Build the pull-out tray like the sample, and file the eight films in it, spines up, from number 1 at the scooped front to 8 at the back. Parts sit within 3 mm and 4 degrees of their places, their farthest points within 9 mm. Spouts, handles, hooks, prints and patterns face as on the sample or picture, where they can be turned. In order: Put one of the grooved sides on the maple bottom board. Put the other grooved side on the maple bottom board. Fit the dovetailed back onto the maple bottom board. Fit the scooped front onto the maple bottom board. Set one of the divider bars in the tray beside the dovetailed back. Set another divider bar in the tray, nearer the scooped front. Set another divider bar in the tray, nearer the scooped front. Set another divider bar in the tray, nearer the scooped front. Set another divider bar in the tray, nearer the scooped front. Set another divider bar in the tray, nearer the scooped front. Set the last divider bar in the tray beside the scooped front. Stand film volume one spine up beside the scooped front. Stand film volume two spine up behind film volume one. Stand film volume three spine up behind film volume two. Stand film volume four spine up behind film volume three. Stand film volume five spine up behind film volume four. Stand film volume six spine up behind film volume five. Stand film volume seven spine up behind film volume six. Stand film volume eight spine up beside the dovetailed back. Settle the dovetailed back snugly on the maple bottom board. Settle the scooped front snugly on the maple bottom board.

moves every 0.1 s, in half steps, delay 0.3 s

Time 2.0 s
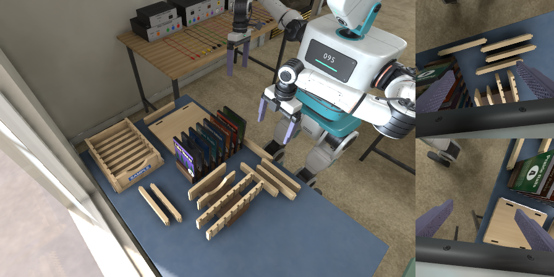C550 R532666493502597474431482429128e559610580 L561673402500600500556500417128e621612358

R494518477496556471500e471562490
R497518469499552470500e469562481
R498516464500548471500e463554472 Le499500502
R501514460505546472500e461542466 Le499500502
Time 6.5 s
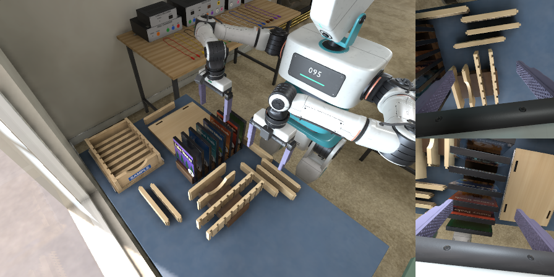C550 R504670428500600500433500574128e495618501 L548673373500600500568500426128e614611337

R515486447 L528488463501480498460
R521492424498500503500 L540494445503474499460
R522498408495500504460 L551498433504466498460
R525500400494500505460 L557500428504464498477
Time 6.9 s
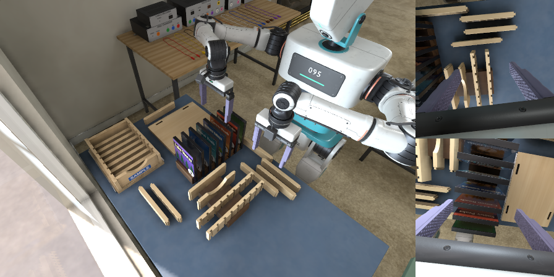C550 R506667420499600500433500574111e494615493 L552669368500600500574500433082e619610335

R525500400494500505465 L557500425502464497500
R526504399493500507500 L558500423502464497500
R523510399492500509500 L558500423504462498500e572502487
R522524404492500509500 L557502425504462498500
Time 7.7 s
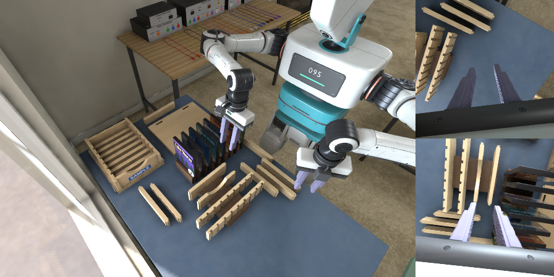C550 R516671378490599492433499574036e504614455 L576669335500600507598501483038e650614326

R515574428 L555500424503464499500
R515574428495500504500 L557500425503464499500
R517570429495500504500 L557500425503464499500
R515564440 L554500425503464499500e528500505
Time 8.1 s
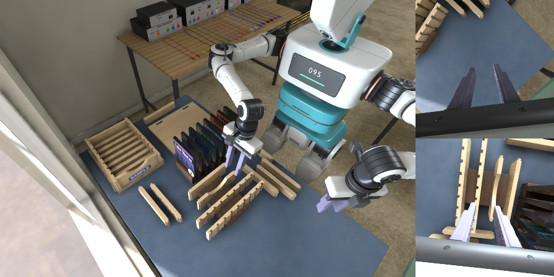C550 R520687361487599489433499574036e512622441 L589669318498600509599501511038e662617326

R511554449496500502500 L552502429503464499500
R507538466 L541512441502470501500
R505522479 L532524457502476501500
L519526472500484500500
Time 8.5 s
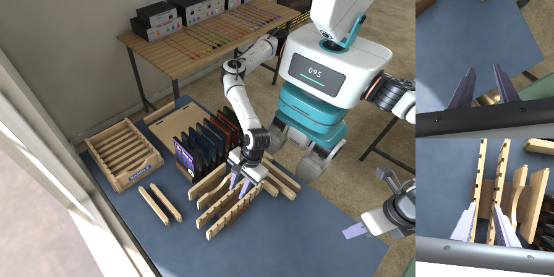C550 R524701347485598487433499575036e523630430 L601669301495599512592500538038e669618327

R499502497 L510524485498492499500
L503514495
hold
hold
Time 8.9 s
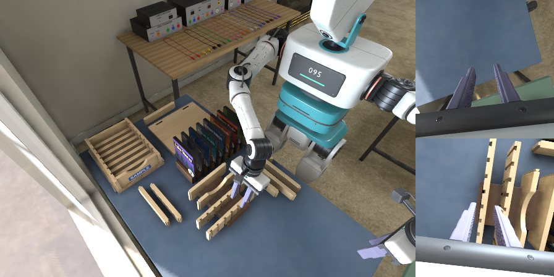C550 R525704345485598486433500574036e526631428 L606674294493599512587500550038e672620328

R500508500
R501520498500498500500
R501536498
R501546498
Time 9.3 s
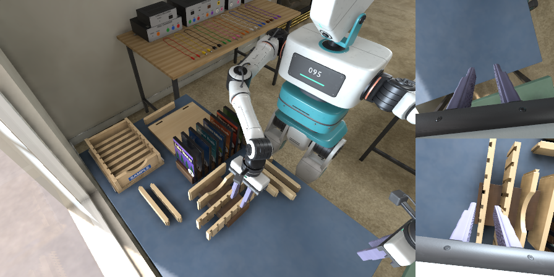C550 R525704344485598486433500574036e526632428 L606675294494599511587500550038e672621328

R501550498
R500548500
R500536500
R500522500
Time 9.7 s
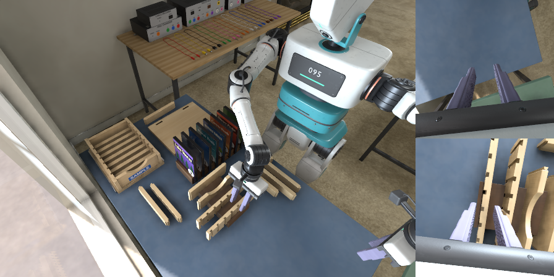C550 R525714344485598486433500574036e527637427 L606675294494599511587500550038e672621328

R500510500
hold
R500500500
R500500500498500499464
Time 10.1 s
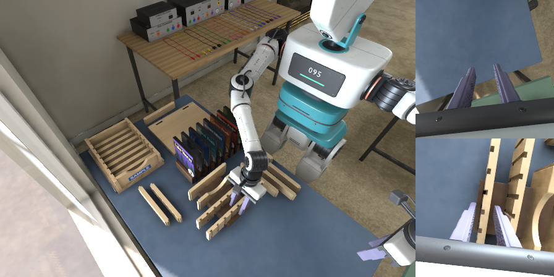C550 R525719344485598486433500574036e528640427 L606675294494599511587500550038e672621328

hold
hold
hold
hold
hold
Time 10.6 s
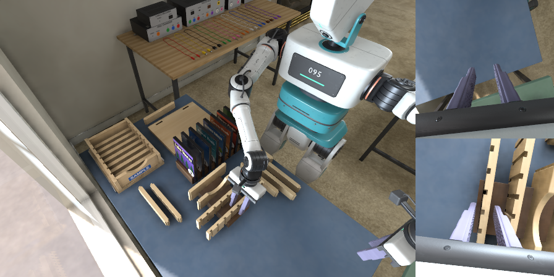C550 R525719344485598486433501574030e528640428 L606675294494599511587500550038e672621328

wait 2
R500488500
R500472500
R500446500
R501424503
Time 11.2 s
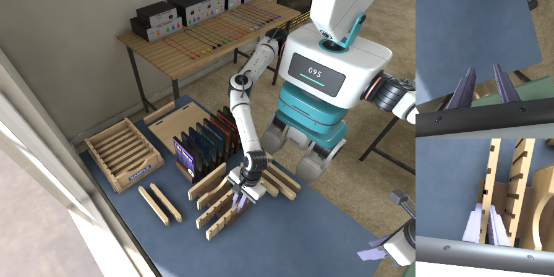C550 R525719344485598486433501574013e528639428 L606675294494599511587500550038e672621328

R492406512
R487398523
R478402539
R471410553
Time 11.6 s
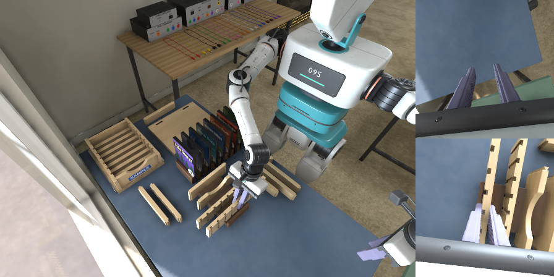C550 R525706345485598485432501574013e524631429 L606675294494599511587500550038e672621328

R464416563
R462422569
R459428574
R457436577
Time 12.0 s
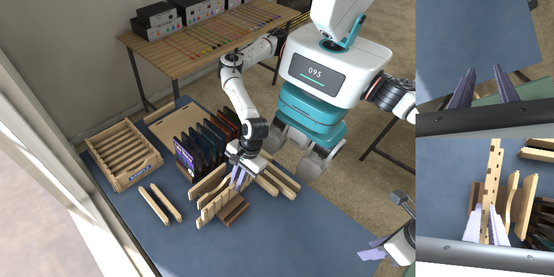C550 R519685354485598485432501574013e513620440 L606675294493599511587500550038e672621328

R452452584
R449468591e460482587
R447484595
R446496596
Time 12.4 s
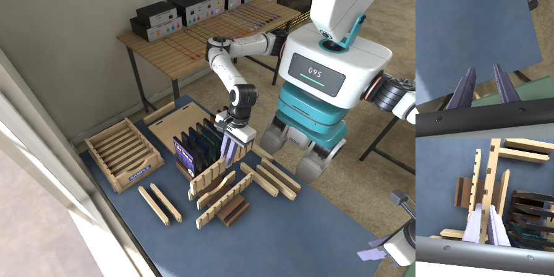C550 R510669371485598485432501574013e503614456 L606675294493599511587500550038e672621328

R446500596 L500500500
R446500596502502501500
R446500596
R447500595
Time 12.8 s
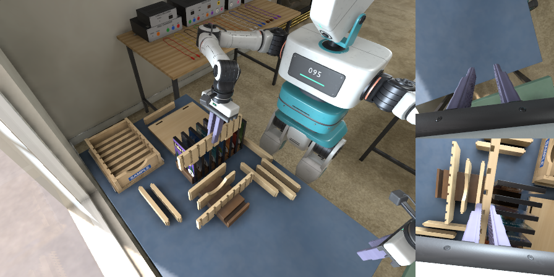C550 R498667392485598485432501574013e496614478 L606675294493599511587500550038e672621328

R447500595
R446500596
R446500596e513510587
R447500595e518510583
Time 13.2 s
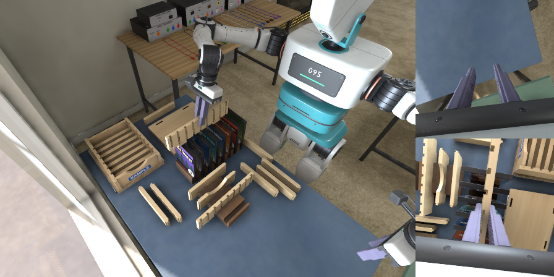C550 R486667413484598485433501574013e495617499 L606675294493599511587500550038e672621328

R447498595e521514575
R447498595e525514570
R446500596e528510565
R447506595
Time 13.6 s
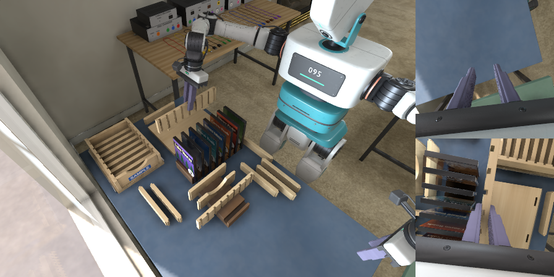C550 R474667435485598485433501574013e498620518 L606675294493599511587500550038e672620328

R449520591502502501500
R452536588
R454552580
R458566575
